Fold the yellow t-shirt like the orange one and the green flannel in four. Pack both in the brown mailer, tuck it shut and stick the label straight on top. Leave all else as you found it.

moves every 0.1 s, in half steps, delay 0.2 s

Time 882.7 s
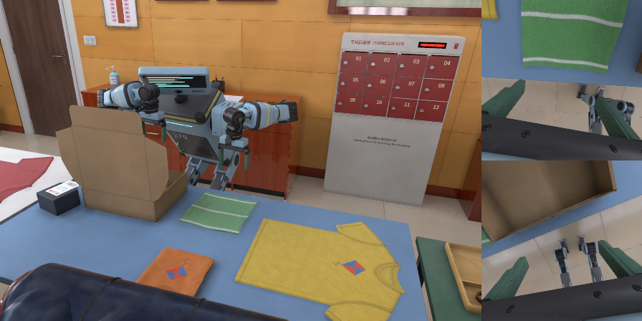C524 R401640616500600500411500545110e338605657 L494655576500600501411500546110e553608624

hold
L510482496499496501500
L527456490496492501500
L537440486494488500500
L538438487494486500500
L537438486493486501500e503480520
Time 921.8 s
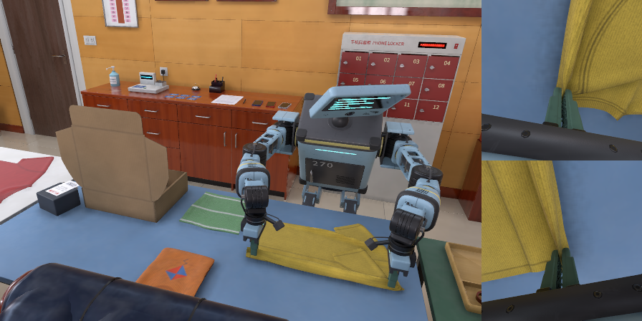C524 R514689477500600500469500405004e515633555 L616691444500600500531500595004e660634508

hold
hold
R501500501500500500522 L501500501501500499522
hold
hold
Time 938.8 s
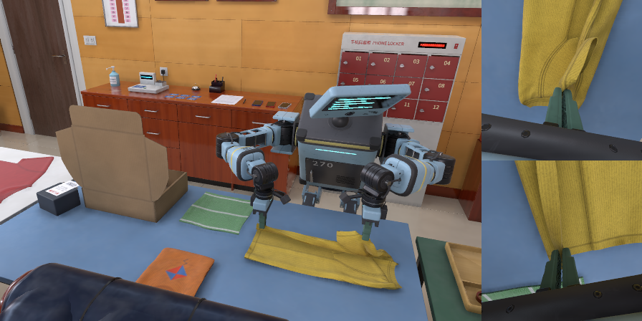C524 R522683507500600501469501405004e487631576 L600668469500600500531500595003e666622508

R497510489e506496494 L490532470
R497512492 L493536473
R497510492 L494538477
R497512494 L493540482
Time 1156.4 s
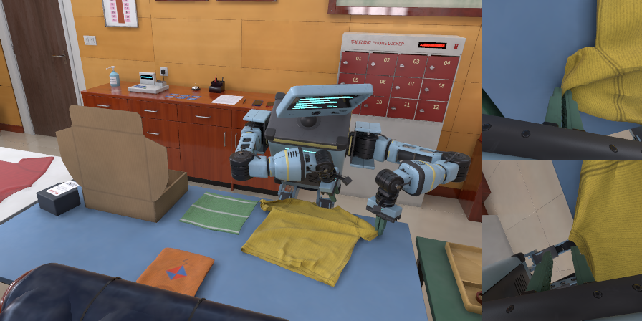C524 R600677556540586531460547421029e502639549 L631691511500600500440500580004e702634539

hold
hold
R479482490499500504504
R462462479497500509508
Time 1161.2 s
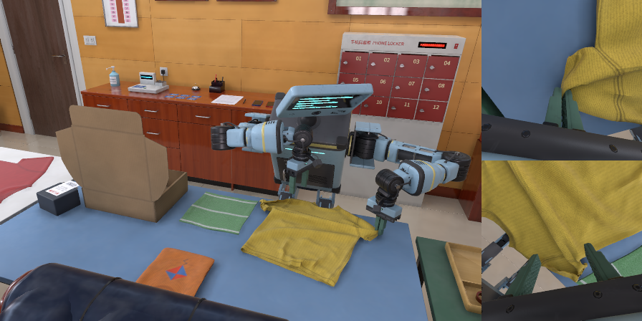C524 R559660536500600500433500425069e485615557 L631691511500600500440500580004e702633539

R549552484500484500500
R549554484499486499500
R541558487499488499500
R530562490500488500500
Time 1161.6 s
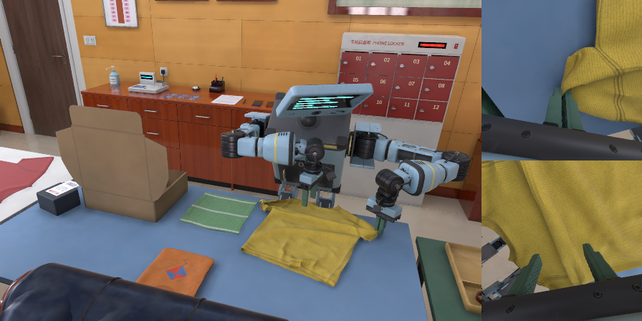C524 R569672532500600501444500417065e495621552 L631691511500600500440500580004e702633539

R514566494
R504566499
R500540500e497514500
R500512500
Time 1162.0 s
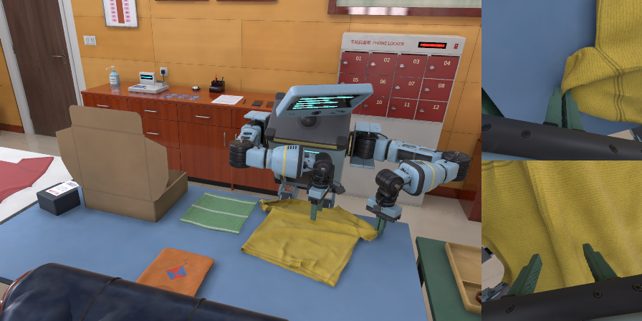C524 R576686530500600501451500413065e501629550 L631691511500600500440500580004e702633539

hold
hold
R500500500
R500502500
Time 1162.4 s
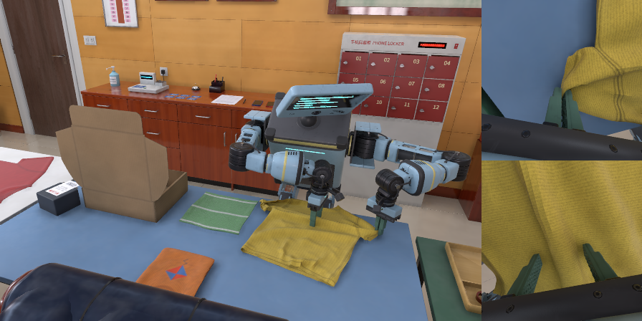C524 R576691530500600500451500413065e501631550 L631691511500600500440500580004e702633539

R500504500
R500504500
R500504500
R500504500
R500504500
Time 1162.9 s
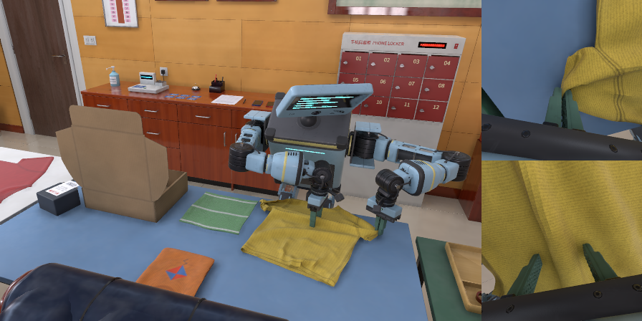C524 R576692530500600500451500413065e501631550 L631691511500600500440500580004e702633539

R500504500500500500497
R500504500500500500509
hold
hold
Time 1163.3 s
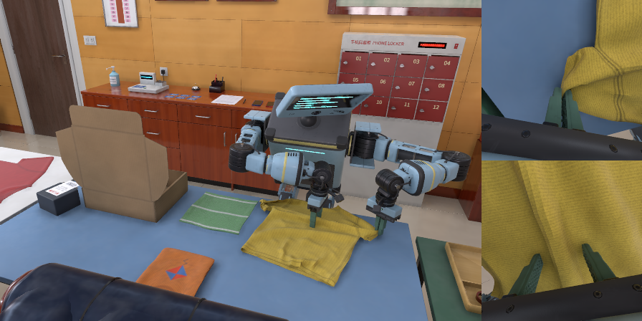C524 R576692530500600500451500413062e501632550 L631691511500600500440500580004e702633539

hold
R499500501
hold
R500500500
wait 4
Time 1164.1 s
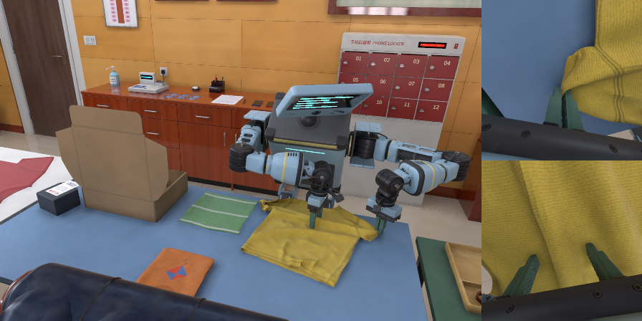C524 R576692530500600500451500413074e501632550 L631691511500600500440500580004e702633539

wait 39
R500500500500500500510
hold
hold
hold
R500498500
hold
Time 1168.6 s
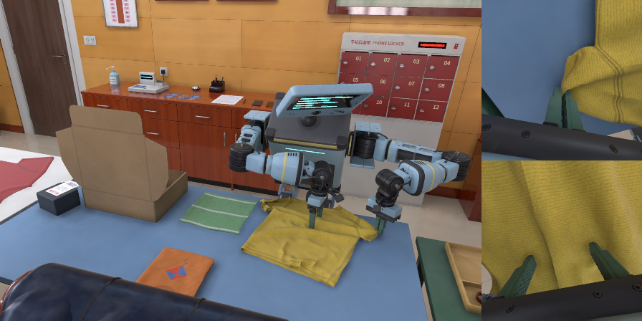C524 R576692530500600500451500413084e501632550 L631691511500600500440500580004e702633539

hold
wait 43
R500500500500500500510
hold
hold
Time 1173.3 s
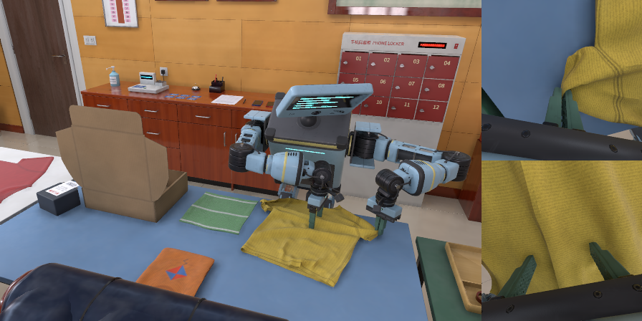C524 R576692530500600500451500413090e501631550 L631691511500600500440500580004e702633539

R500498500
hold
R500498500
hold
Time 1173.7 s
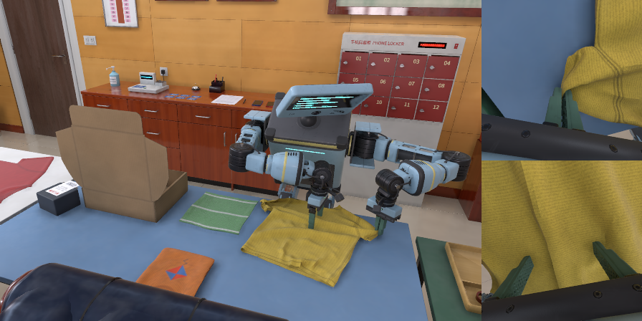C524 R576692530500600500451500413094e501631550 L631691511500600500440500580004e702633539

hold
R500498500500500500510
R500500500
R500502500
R500504500
R500504500
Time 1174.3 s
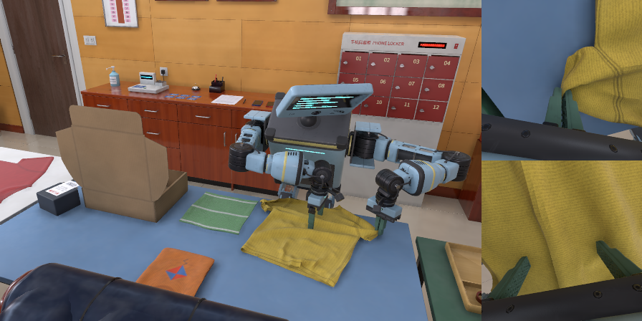C524 R576691530500600500451500413104e501631550 L631691511500600500440500580004e702633539

hold
hold
hold
R496468501
